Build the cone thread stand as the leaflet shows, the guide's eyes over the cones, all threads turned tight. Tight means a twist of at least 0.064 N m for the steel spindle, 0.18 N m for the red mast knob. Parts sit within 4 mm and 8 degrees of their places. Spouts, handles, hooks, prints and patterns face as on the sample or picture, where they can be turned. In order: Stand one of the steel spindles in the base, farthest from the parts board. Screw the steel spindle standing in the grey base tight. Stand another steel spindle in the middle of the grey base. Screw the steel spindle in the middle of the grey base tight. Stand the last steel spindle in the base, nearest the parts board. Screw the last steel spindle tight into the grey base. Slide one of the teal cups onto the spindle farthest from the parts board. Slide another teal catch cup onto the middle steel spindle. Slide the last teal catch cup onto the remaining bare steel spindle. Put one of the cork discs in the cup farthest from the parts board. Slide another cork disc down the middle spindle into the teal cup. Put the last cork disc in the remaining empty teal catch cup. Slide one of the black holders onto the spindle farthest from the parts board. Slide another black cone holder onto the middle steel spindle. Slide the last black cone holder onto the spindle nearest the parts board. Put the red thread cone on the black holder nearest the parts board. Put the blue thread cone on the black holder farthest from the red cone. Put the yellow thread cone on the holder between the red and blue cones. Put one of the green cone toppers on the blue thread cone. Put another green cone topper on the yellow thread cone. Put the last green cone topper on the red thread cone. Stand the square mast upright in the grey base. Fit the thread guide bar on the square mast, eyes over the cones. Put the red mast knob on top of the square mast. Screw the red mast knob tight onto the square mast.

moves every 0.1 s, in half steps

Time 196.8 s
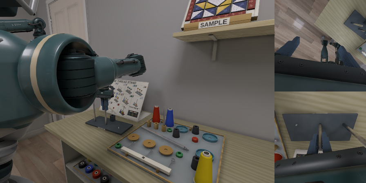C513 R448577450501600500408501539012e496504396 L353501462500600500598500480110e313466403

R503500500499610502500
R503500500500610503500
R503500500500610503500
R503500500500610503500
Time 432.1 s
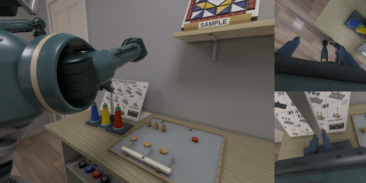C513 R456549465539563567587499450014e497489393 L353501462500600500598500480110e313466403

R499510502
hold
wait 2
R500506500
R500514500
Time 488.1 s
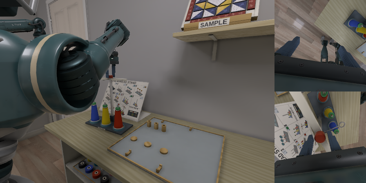C513 R457526465500600500443500418040e479472393 L353501462500600500598500480110e313466403

R502500501501390498500
R500500500501390498500
R500500500500390500500
R500500500500390500500
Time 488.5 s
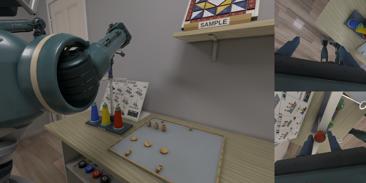C513 R457526465501600500520500402040e480475394 L353501462500600500598500480110e313466403

R500500500500390500500
R500500500500390500500
R502498501502390501500
R501500498502390501500
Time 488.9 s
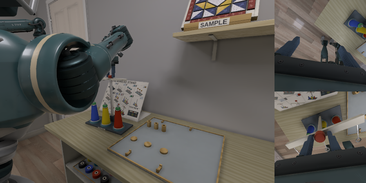C513 R457526465500600500585500448040e482477395 L353501462500600500598500480110e313466403

R501500498500388500500e503502500
R500500500501388498500
R499498502501390498500
R500500500500390500500
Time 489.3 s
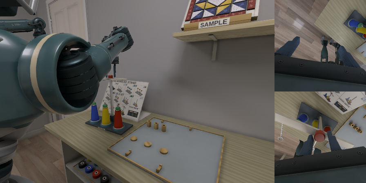C513 R457526465501600500596499528040e483478395 L353501462500600500598500480110e313466403

R500500500500390500500
R500500500500390500500
R500500500500390500500
R500500500502390501500
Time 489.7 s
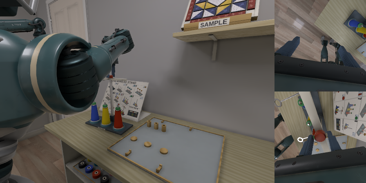C513 R457526465501600500545500589040e483480396 L353501462500600500598500480110e313466403

R500500500500390500500
R500500500500390500500
R500500500500390500500
R500500500500390500500e498498499
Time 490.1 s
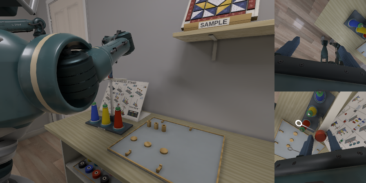C513 R457526465500600500466500594040e484482396 L353501462500600500598500480110e313466403

R500500500500390500500
R500498500500390500500
R500500500500390500500
R502500501502390501500
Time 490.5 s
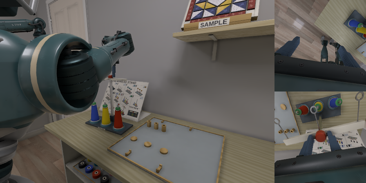C513 R457526465500600500408501539040e484482396 L353501462500600500598500480110e313466403

R500500500502396501500
R500500500501434498500
hold
hold
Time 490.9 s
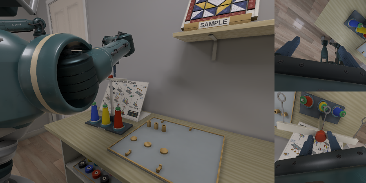C513 R457526465501600500400501501040e485483396 L353501462500600500598500480110e313466403

R500500500500500500460
hold
hold
hold
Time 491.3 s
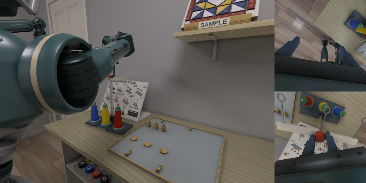C513 R457526465501600500400501500030e485483396 L353501462500600500598500480110e313466403

R500500500500508500500
R500500500500546500500
R500500500500586500500
R500500500499606502500
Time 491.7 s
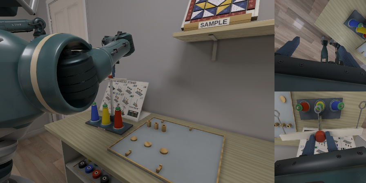C513 R457526465501600500409501542030e485483396 L353501462500600500598500480110e313466403

R500500500499610502500
R500500500500610500500
R500500500500610500500
R500500500500612500500e497488497
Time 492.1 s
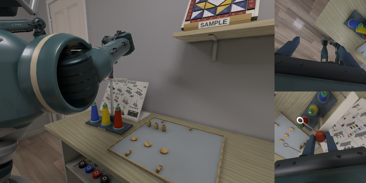C513 R457526465501600500469500595030e484482396 L353501462500600500598500480110e313466403

R500500500500612500500
R500500500500610500500
R500500500500610500500
R500500500499610502500
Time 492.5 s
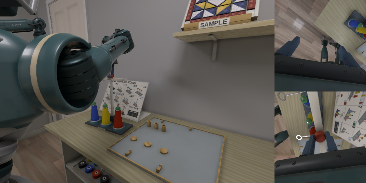C513 R457526465501600500549500587030e484480396 L353501462500600500598500480110e313466403

R500500500499610502500
R500500500500610500500
R500500500500610500500
R500502500500612500500e494486495
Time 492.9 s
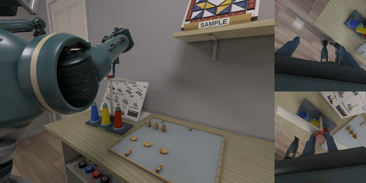C513 R457526465501600500597499524030e483479395 L353501462500600500598500480110e313466403

R500502500499612502500
R500502500499610502500
R500502500500610500500
R498502499500610500500
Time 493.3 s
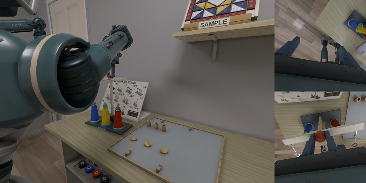C513 R457526465501600500584500445030e482477395 L353501462500600500598500480110e313466403

R500502500499610502500
R500502500499610502500
R500502500499610502500
R499502502498610499500
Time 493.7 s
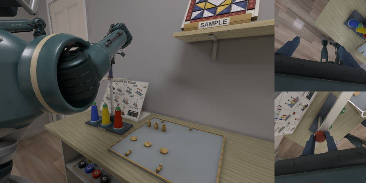C513 R457526465500600500517500402030e481475394 L353501462500600500598500480110e313466403

R499502502498612499500
R500502500499612502500e490486496
R501502498499610502500
R500502500498610499500
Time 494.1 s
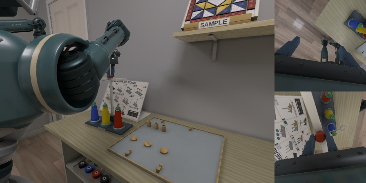C513 R457526465500600500440500420030e479473393 L353501462500600500598500480110e313466403

R498502499498602499510
R500502500499564502500
R500502500499524502500
hold
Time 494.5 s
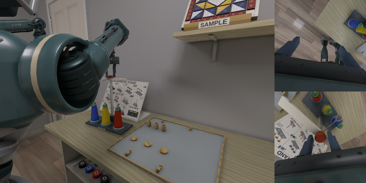C513 R457526465500600500414500450040e478472393 L353501462500600500598500480110e313466403

hold
hold
R500500500501454498500
R500500500501408498500
R501500498500392500500
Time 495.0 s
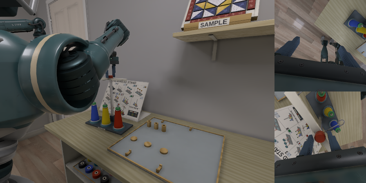C513 R457526465501600500435501424040e479473393 L353501462500600500598500480110e313466403

R503500500500392500500
R502500501500390500500
R500498500500388500500
R500498500500390500500
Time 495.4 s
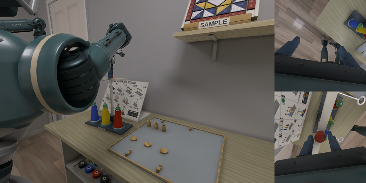C513 R457526465501600500511500401040e481475394 L353501462500600500598500480110e313466403

R500500500500390500500
R500500500502390501500
R500500500502390501500e506502500
R500500500500390500500
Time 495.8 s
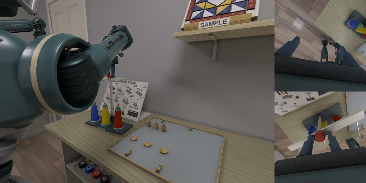C513 R457526465500600500580500440040e482477395 L353501462500600500598500480110e313466403

R499500502501390498500
R500500500500390500500
R501500498500390500500
R500500500502390501500
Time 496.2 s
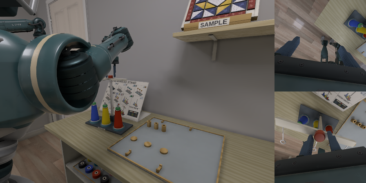C513 R457526465501600500599499517040e483479395 L353501462500600500598500480110e313466403

R500500500502388501500
R500500500500388500500
R500500500501390498500
R500500500500390500500
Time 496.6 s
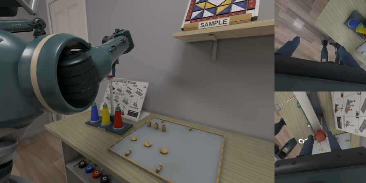C513 R457526465501600500554500584040e484480396 L353501462500600500598500480110e313466403

R502500501500390500500
R500500500500390500500e500500500
R500500500500390500500
R500498500502390501500
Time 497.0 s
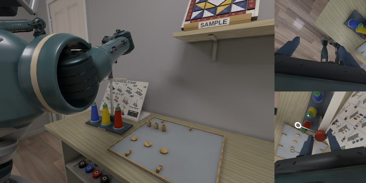C513 R457526465501600500475501597040e484481396 L353501462500600500598500480110e313466403

R500500500502390501500
R500500500500390500500
R500500500501390498500
R500500500501390498500
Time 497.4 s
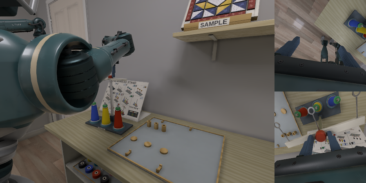C513 R457526465500600500412500548040e485483396 L353501462500600500598500480110e313466403

R500500500500396500500
R500500500500434500500
R500500500500476500500
hold
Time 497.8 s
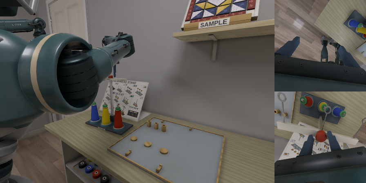C513 R457526465500600500400500500040e485484397 L353501462500600500598500480110e313466403

R500500500500500500460
hold
hold
hold
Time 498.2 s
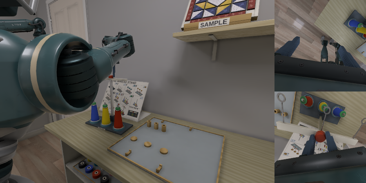C513 R457526465500600500400500500030e485484397 L353501462500600500598500480110e313466403

R500500500500508500500
R500500500500546500500
R500500500500588500500
R500500500500606500500e496488499
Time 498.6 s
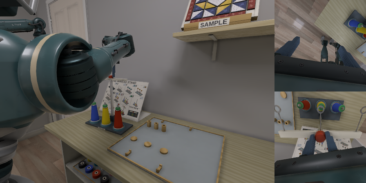C513 R457526465500600500406500533029e485484397 L353501462500600500598500480110e313466403

R500500500500610500500
R500500500500610500500
R500500500500610500500
R500500500500610500500
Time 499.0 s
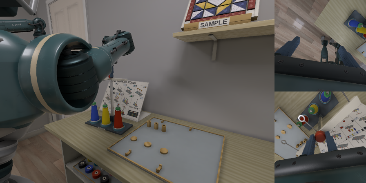C513 R457526465501600500459500591029e484482396 L353501462500600500598500480110e313466403

R500500500500612500500
R500500500500612500500
R500500500500610500500
R500500500500610500500
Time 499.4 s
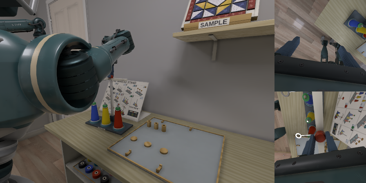C513 R457526465501600500539500592029e484481396 L353501462500600500598500480110e313466403

R500500500500610500500e494488498
R500500500500610500500
R500502500499610502500
R500502500499612502500
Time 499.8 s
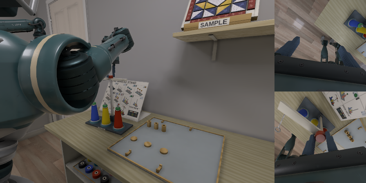C513 R457526465500600500594500534029e483479395 L353501462500600500598500480110e313466403

R500502500500612500500
R500502500500610500500
R500502500499610502500
R500502500497610500500
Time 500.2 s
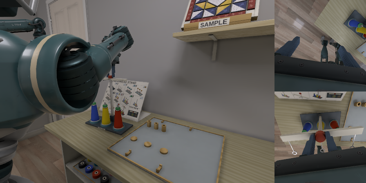C513 R457526465500600500589500455030e483477395 L353501462500600500598500480110e313466403

R500502500497612500500e490486496
R500502500498612499500
R500502500500614500500
R503502500500614500500
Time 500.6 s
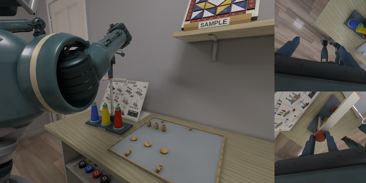C513 R456526465500600500528500404030e481475394 L353501462500600500598500480110e313466403

R503502500500614500500
R500500500499612502500
R500500500497612500500
R498500499498612499500
